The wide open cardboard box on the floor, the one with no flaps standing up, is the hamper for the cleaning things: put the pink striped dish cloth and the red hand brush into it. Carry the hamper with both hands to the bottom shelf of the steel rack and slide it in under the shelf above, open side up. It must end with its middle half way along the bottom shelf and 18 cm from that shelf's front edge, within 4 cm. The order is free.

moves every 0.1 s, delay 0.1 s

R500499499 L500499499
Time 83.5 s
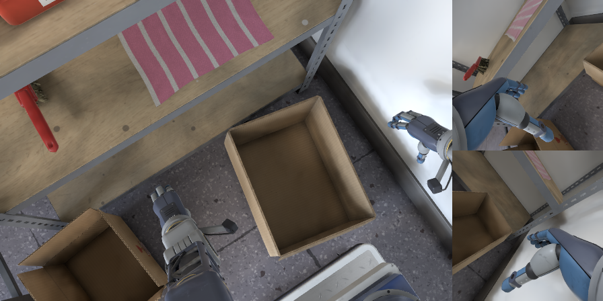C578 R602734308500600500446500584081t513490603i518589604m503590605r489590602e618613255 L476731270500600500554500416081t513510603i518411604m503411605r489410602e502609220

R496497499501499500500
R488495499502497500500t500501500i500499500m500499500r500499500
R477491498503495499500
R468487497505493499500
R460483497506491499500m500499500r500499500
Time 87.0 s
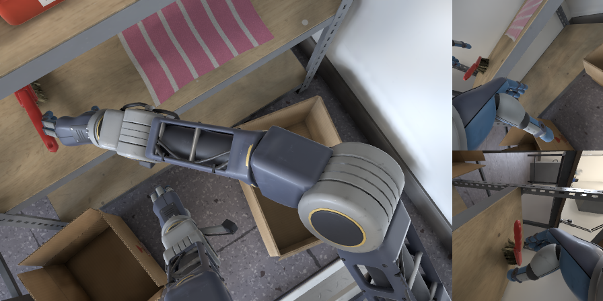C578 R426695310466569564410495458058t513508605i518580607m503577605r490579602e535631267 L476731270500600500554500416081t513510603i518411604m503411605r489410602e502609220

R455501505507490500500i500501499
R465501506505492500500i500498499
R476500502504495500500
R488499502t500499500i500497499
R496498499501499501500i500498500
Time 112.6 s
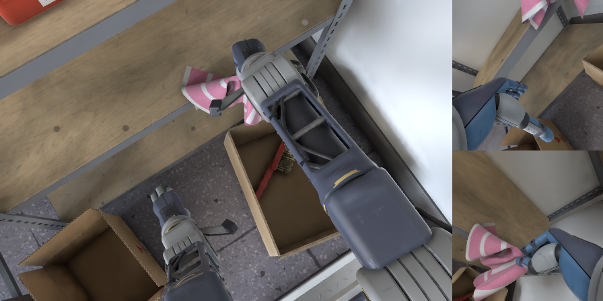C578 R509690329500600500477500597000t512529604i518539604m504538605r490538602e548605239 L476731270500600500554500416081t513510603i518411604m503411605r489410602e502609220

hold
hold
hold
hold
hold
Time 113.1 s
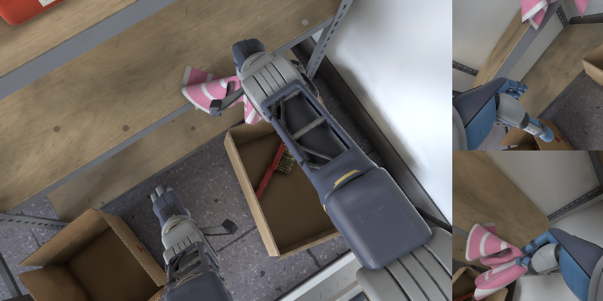C578 R509690329500600500477500597000t512529604i518539604m504538605r490538602e548605239 L476731270500600500554500416081t513510603i518411604m503411605r489410602e502609220

R503500499501501502500 L502499500500502500500
R507500497501502505500 L503499500501505500500t500499500i500501500r500501500
R512501496501504509500 L505499500501509499500t500494502i500503501m500502500
R517504494501506513500 L507499500501513498500t501500500i500502501m500501500r500502500
R521505493501506515500 L509499500501516498500t500499500m500502500
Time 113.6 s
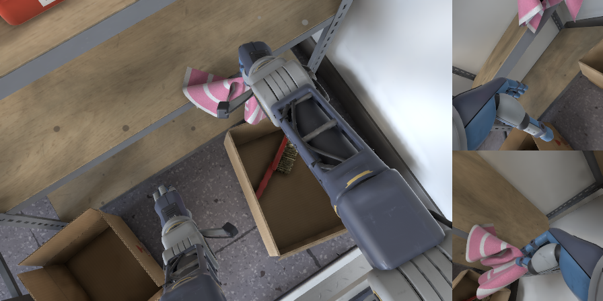C578 R513691328490600501482497598000t513530604i518539604m504537605r490538602e554602239 L478731270501600501545500411081t513508604i518413605m503411605r489411602e497609217

R522505492501507516500 L510500499501517498500m500502500r500502500
R522505492501508515500 L510501500501516499500
R522506492501508514500 L510501500501515499500t500499500i500501500m500502500r500502500
R525509491500509513500 L510502500502516499500t500499501
R529513489499511511500 L510504500502517500500t500498501i500499500
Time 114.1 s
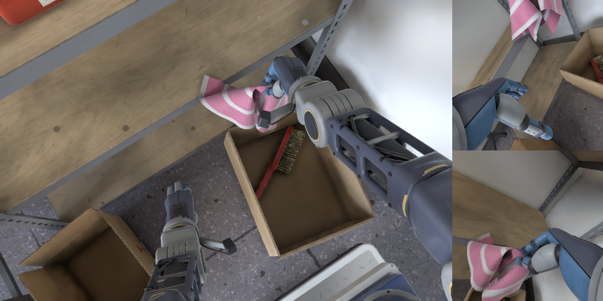C578 R524695324464593507498492600000t513530604i518539605m504537605r490538602e572599242 L483732270504600501516501401080t513507604i518416606m503414605r490414602e487611213

R530518488498514507500 L511505500502517501500i500499499m500502500r500501500
R530521488497516501500 L512506500502517501500t500498500i500497499m500501500r500501500
R527523490495515495500 L513508501503517502500t500497500r500502500
R522522492494514491500 L513510501503517503500t500489502i500502500m500503500r500503500
R518521493494512488500 L513511501503517503500t500499500i500500499
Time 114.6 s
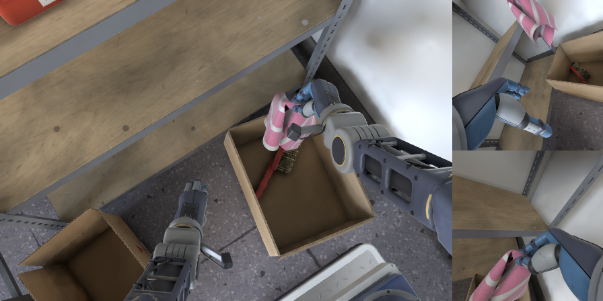C578 R539706319463592512525498597000t513530603i518539605m504537605r490538602e568600241 L489736271502600505483505402075t513504605i517417606m503415605r490415602e479616213

R516521493494511487500 L513512501504517504500t500500499i500499499m500503500r500502500
R516524494493512487500 L513514501504516505500
R516528494493512487500 L513516501504516506500t500501499i500496498m500502500r500502500
R515534495494511488500 L513518501505516506500i500496498
R514541495495510489500 L513519501506515507500t500497500i500494498m500501500r500502500
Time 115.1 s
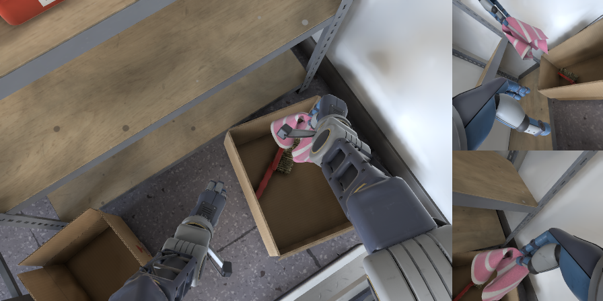C578 R549720315488599505545501589000t513530603i518540605m504537605r490538602e538610241 L496744272495599513453509412070t513502604i517421607m503419605r490418602e476624221

R512547495496508491500 L514521502507514508500t500490501i500497499m500502500
R508550496498505494500 L514522502507514509500t500498500i501497498r500502500
R505551498499502497500 L514524501507513509500
R502551498 L514524501507513509500t500502500i500498498m500502500r500502500
R500551498 L514525502507513509500t500498500i500496499m500501500
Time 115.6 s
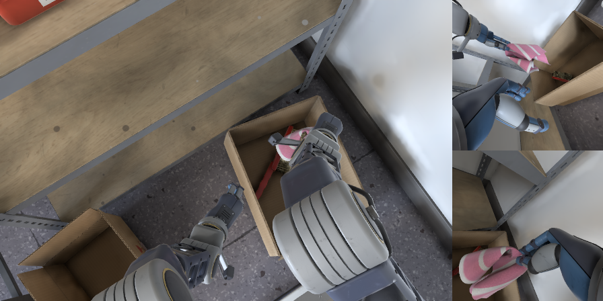C578 R554747313500600500554500584000t513530603i518540605m504537605r490538602e531628261 L503757273485595528430510430065t513499604i518421607m504421605r490421602e480636236

R500551499 L513525502508513509500t500488500i500499500m500503500
R501551499 L513525501508513509500t500499500i500501499m500501500r500501500
R501551499 L513524502508513509500i500502499m500502500r500502500
R501551498 L513523502507512509500t500502500i500501500
R501551498 L512522501506511509500t500502500i500501499
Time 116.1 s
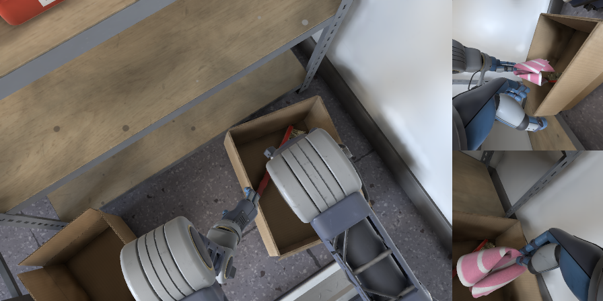C578 R554776313500600500554500584000t513530603i518540605m504537605r490538602e530653278 L510770275479586546413505451061t513496605i518420606m504424605r490423602e485651248

R501551499 L509517501505509507500i500503500
R501551499 L506511500504506504500i500502499
R501548499 L503506500502503502500i500499500
R501545498 Lt500495500i500501500m500502500
R501535499 L501499500500501500500t500501500i500502500m500501500
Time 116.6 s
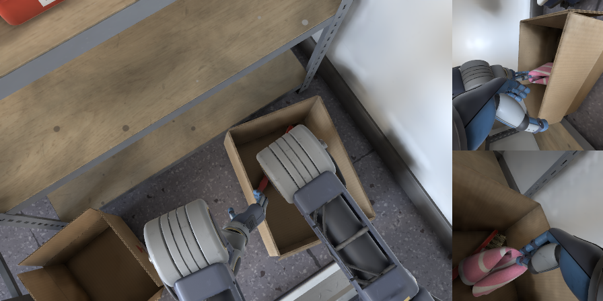C578 R554804312500600500554500584000t513530603i518540605m504537605r490538602e530680284 L514777276477581554408500462061t513496605i517421605m504424605r490424602e488658252

R500523500t505535480 Li500503500
R500512500t504531483i497481489m501493494r500502500 Lm500499500
R500504499t502516494i499496497m500505499r499510501
Rt500497500i500512501m500514501r499516500
Rt500491501i500515500m500516501r499516500
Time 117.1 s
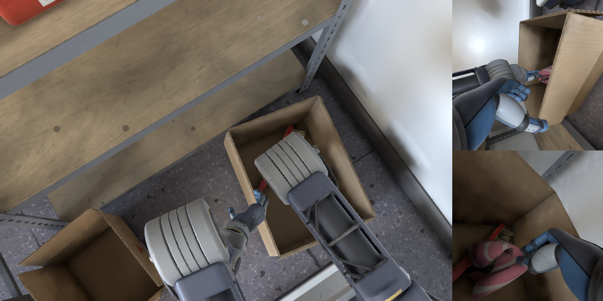C578 R554814312500600500554500584000t513532603i518542605m503540604r489543603e530687284 L514777276478581554407500462060t513497605i517424605m504424605r490424602e488658252

Rt500487502i499516500m500516500r501511500
Rt500491502i499510500m500510500r501506500
Ri500503500m500505500
hold
hold
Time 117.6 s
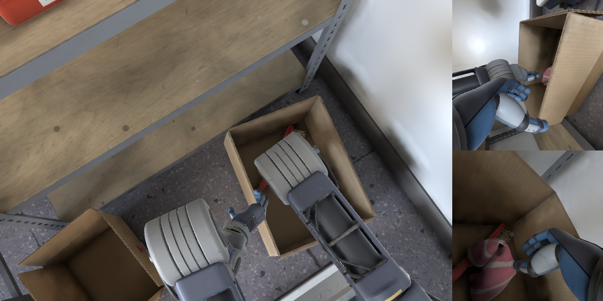C578 R554813312500600500554500584024t513521605i518558605m503557605r490557602e530687284 L514777276478581554407500462060t513497605i517424605m504424605r490424602e488658252

Rt500501499m500499500
hold
L500499499
R500500500
hold
R500499500 L500499500
